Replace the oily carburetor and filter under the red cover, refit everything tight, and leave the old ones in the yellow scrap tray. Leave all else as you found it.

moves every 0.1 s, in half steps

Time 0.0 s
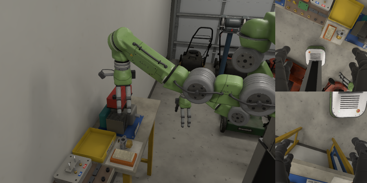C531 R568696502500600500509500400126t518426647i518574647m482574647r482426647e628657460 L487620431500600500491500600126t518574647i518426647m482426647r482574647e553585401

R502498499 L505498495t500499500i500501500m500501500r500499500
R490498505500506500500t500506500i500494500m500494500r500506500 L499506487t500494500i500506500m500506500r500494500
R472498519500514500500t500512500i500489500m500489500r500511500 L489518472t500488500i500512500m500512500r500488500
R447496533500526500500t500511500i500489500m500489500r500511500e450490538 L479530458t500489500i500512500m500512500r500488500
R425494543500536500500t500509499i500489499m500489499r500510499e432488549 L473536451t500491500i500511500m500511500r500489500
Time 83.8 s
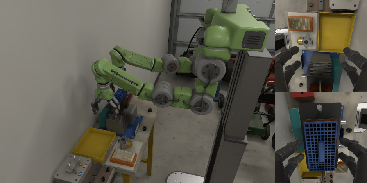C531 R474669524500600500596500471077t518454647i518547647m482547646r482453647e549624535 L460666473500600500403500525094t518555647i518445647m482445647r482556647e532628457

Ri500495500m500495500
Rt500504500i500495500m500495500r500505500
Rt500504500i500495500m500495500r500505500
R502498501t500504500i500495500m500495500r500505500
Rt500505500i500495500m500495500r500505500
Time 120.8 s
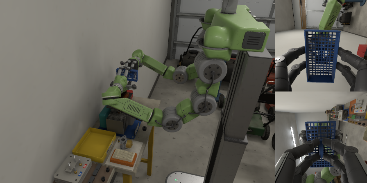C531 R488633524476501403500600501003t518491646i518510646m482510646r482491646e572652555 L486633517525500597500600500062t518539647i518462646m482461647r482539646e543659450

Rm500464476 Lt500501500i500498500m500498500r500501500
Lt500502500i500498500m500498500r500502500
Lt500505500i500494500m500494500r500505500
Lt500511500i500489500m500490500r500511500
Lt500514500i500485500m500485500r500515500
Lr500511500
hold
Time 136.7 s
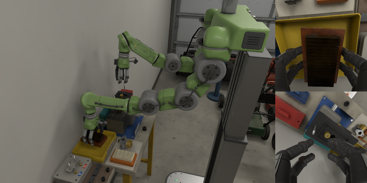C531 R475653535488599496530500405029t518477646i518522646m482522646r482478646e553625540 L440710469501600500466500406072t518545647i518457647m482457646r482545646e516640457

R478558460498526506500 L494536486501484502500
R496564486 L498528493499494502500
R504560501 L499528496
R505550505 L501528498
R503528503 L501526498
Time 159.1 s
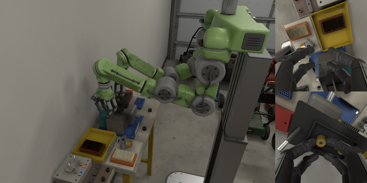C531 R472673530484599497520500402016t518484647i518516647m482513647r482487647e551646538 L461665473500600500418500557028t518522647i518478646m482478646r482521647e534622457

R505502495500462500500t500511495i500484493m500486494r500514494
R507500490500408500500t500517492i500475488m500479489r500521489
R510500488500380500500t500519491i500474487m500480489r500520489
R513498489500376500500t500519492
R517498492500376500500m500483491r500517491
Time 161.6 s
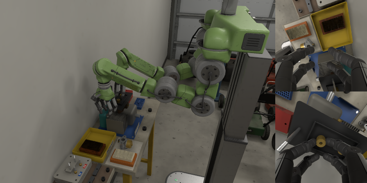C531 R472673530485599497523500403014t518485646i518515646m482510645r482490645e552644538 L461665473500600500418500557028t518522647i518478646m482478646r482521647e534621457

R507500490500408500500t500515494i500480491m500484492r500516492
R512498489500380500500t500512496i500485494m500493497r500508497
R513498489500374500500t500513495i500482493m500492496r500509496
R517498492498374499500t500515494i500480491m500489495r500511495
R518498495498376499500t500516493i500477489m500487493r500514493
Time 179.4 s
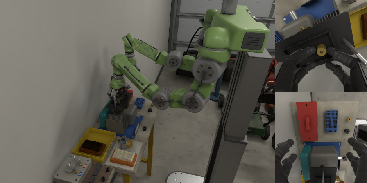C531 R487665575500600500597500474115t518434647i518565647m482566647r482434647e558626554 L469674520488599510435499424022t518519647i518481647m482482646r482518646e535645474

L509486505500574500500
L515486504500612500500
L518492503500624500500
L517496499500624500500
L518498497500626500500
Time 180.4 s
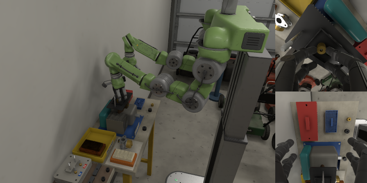C531 R487665575500600500597500474115t518434647i518565647m482566647r482434647e559626554 L476673518515599505468500595016t518516647i518484647m482484646r482516646e532626474

L506508493500552500500t500501500i500500499m500504500r500495500
L502502499500488500500t500498499i500502499m500501500r500499500
L498500506500428500500t500492497i500512496m500509497r500491497
L495500511500390500500t500484493i500522491m500518491r500483491
L493498510502376501500t500480491i500527487m500523488r500477488
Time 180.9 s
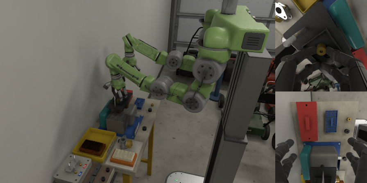C531 R487665574500600500597500474115t518434647i518565647m482566647r482434647e559626554 L476674520511599510432500574013t518514646i518485646m482494643r482506643e532629474

L490498507501374502500m500516491r500484491
L488498505500374500500m500516492r500484492
L487498501500374500500e507532496
L487498496500374500500
L488498492500374500500
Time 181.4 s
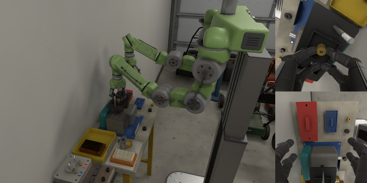C531 R487665575500600500597500474115t518434647i518565647m482566647r482434647e559626554 L471674521495599515404499471013t518514646i518486646m482495643r482505643e535640473

L490498491500374500500
L495498490502400501500t500490496i500514494m500508496r500492496
L498498493502448501500t500499500i500500501m500501500r500499500
L504494499500512500500t500501500i500499500m500499500r500501500
L512486503498572499500t500501500i500499500m500499500r500501500
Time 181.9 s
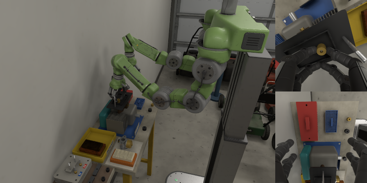C531 R487665574500600500597500474115t518434647i518565647m482566647r482434647e559626554 L470673520489599512425500434017t518517647i518484647m482493644r482507644e536644474

L515484504498610499500t500502499i500499499m500498499r500502499
L516488502500624500500t500502500i500498500m500498500r500502500
L518496501500626500500t500502500i500497500m500498500r500502500
L517500499500626500500t500501500i500498500m500494502r500506502
L516498494500626500500m500492502r500508502
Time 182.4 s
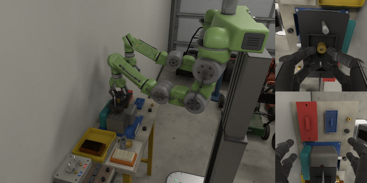C531 R487665574500600500597500474115t518434647i518565647m482566647r482434647e559626554 L474672521505599514407500536022t518519647i518481647m482489644r482511644e534635473

L515498490500626500500m500492503r500508503
L514502487500624500500t500495500i500505500m500500502r500500502
L511510484500624500500m500502501r500498501
L508512486500600500500t500495500m500504500r500496500
L507508491500552500500t500497499i500504499m500503499r500497499
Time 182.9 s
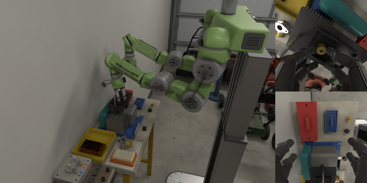C531 R487665575500600500597500474115t518434647i518565647m482566647r482434647e559626554 L477674518515599503479500598017t518516647i518484647m482487646r482513646e532623475

L502504501499488502500t500490496i500514494m500512495r500488495
L498502506500426500500t500484492i500524489m500520490r500480490
L495500509502388501500t501482491i500527487m500521489r500479489
L491500510502376501500t501481491
L490498507500376500500m500516492
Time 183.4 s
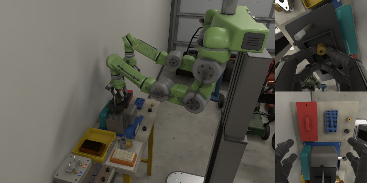C531 R487665575500600500597500474115t518434647i518565647m482566647r482434647e559626554 L475674521508599513418499557013t519514646i518485646m482495643r482505643e533631473

L488498505500374500500t500482492r500484492
L487500501500374500500
L487500496502374501500
L488498492502374501500
L491498489500374500500e505516504
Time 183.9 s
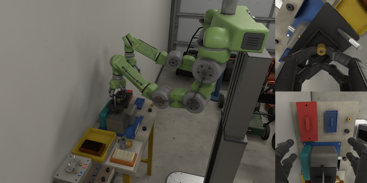C531 R487665575500600500597500474115t518434647i518565647m482566647r482434647e559626554 L470674521492599514413499451013t518515646i518486646m482495643r482505643e535642473

L493500490500400500500t500490496i500514495m500508496r500492496e502508507
L498500493500448500500t500499500i500500501m500501500r500499500
L507494498500510500500t500501500i500499500m500499500r500501500
L512486503500572500500t500501500i500499500m500499500r500501500
L515484504500612500500t500501499i500498499m500498499r500502499
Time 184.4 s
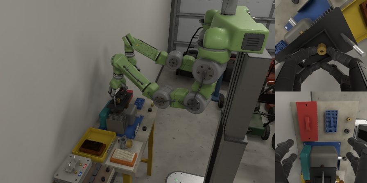C531 R487665574500600500597500474115t518434647i518565647m482566647r482434647e559626554 L471672521491599513414499450018t518517647i518484647m482493644r482507644e536642474

L515488504500624500500t500502500i500497500m500498500r500502500
L516496501498626499500t500502500m500498500r500502500
L517498499498626499500t500501500m500494502r500506502
L516498494500626500500m500492502r500508502
L515498490500626500500m500492502r500508502
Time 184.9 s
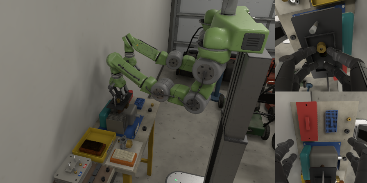C531 R487665575500600500597500474115t518434647i518565647m482566647r482434647e558626554 L475672521508599513417500556021t518519646i518482647m482486645r482514645e533632473

L515504485500624500500t500495500i500505500m500500502r500500502
L513510485500624500500m500501502r500498502
L508512488500598500500t500495500i500505500m500503501r500497501
L504508493500552500500t500499500i500501500m500501500r500499500
L502504499500488500500t500492497i500512495m500510496r500491496
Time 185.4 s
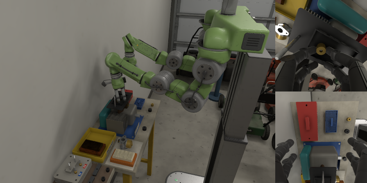C531 R487665575500600500597500474115t518434647i518565647m482566647r482434647e559626554 L477674518515599503480500598017t518516647i518483647m482486647r482513647e532622475

L498502506500426500500t500486494i500522490m500519491r500482491
L495502509500388500500t500481491i500528486m500523488r500477488
L491500510502376501500i500526487m500516491r500483491
L490500507502374501500t501481491m500516491r500483491
L488498505502376501500
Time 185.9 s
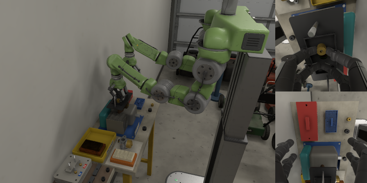C531 R487665575500600500597500474115t518434647i518565647m482566647r482434647e559626555 L474674521505599515407499537013t518515646i518486646m482495643r482505643e534634473

L487500501500376500500
L487500496500374500500
Re496498501 L488498492500374500500e507524504
L488498490500374500500
L493500490502400501500t500490496i500514495m500508496r500491496
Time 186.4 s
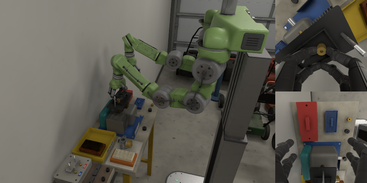C531 R487665575500600500597500474115t518434647i518565647m482566647r482434647e559625554 L469674521489599511425499433013t518515646i518486646m482495643r482505643e536642474

L498498493502448501500t500499500i500501500m500501500r500499500
Lt500501500i500499500m500499500r500501500
Lt500502500i500499500m500499500r500502500
Lt500502499i500498499m500498499r500502499
L502500499t500502500i500498500m500498500r500502500
Lt500502500i500498500m500498500r500502500
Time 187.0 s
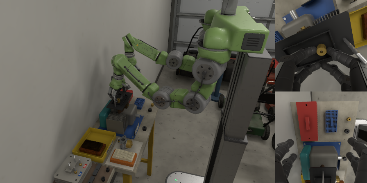C531 R487665574500600500597500474115t518434647i518565647m482566647r482434647e559626554 L469674520488599510435500424019t518518646i518483646m482492643r482508643e536643474

Lt500501500m500495501r500505501
L504496499500508500500m500493502r500507502
L508490502500550500500i500499500m500492502r500508502
L512484503500596500500m500494502r500506502
L516486502500620500500
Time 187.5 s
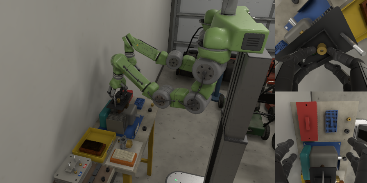C531 R487665575500600500597500474115t518434647i518565647m482566647r482434647e559625554 L471672521492599514413500450022t518519646i518481646m482484645r482517645e535641473

L516492501500624500500m500498501r500502501
L517496499500624500500m500498501
L518498497500626500500
L517498492499626502500
L515500490499626502500t500498500i500502500m500502500r500498500
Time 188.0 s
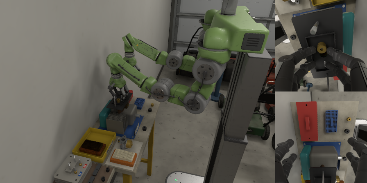C531 R487665574500600500597500474115t518434647i518565647m482566647r482434647e559626554 L475672521508599513417500556022t518519646i518481646m482481647r482518646e533630473

L512506487500626500500t500496500i500504500m500505500r500496500
L508512486500616500500t500496500
L505512489500574500500t500496500i500504500m500505500r500496500
L504504495500522500500t500501500i500499500m500504500r500496500
L501500502500456500500t500497499i500505498m500505498r500496499
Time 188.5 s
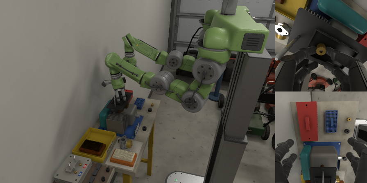C531 R487665575500600500597500474115t518434647i518565647m482566647r482434647e559626554 L477674518515599503479500598017t518516647i518483647m482487647r482513646e532622475

L498500508500406500500t500490496i500515494m500513494r500488495
L493500510500380500500t500483492i500524489m500521489r500480489
L491498510500374500500t501482491i500525488m500519489r500480489
L488498505502374501500t501481492i500525488m500517491r500483491
L487498502501374502500m500516492
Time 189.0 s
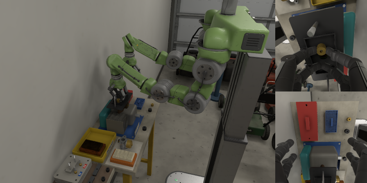C531 R487665575500600500597500474115t518434647i518565647m482566647r482434647e559625554 L474674521506599515407500537013t518514646i518486646m482495642r482506643e534635473

L488498499500374500500t500482492
L487498494500374500500e508522500
L488498492500374500500
L491498489500382500500t500486494i500519492m500512494r500487494
L496498491500424500500t500495498i500507498m500504498r500496498
